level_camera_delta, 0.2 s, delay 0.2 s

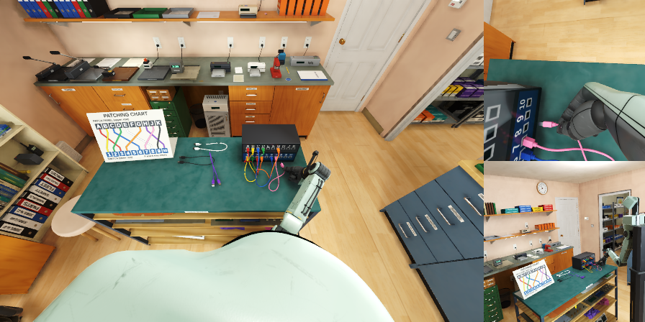R 259 779 543, -67 44 60, 54 84 -2, 0, tips 19 49 149, 22 64 151, 8 53 78, -13 50 70. Base. Head 30 52. Camera 1676, 0 79 62, 100 0 0

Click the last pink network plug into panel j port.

R519500493500482500500t501508498i502492498m500500500r500499501 B500500500 E500500
